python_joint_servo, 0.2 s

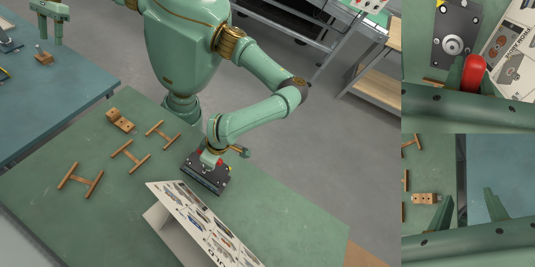R joints 102 64 -66 123 -132 116 9, 465 -272 311, 46 8 -88, 18 -98 0, 51. L joints 112 70 -102 98 -122 112 84, 465 423 180, -1 1 -100, 100 6 -1, 20. Torso joints 323. Base. Camera 772 482 798, -52 -20 -83, -54 83 14
right.servo_j([1.783, 1.123, -1.144, 2.153, -2.304, 2.019, 0.157])
right.gripper.move(0.051)
left.servo_j([1.957, 1.228, -1.775, 1.707, -2.125, 1.956, 1.460])
left.gripper.move(0.020)
torso.move(0.323)
base.move(0.000, 0.000, 0.000)

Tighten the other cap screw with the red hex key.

right.servo_j([1.778, 1.124, -1.145, 2.153, -2.306, 2.014, 0.160])
left.servo_j([1.995, 1.216, -1.838, 1.696, -2.088, 1.909, 0.975])
left.gripper.move(0.001)
torso.move(0.324)
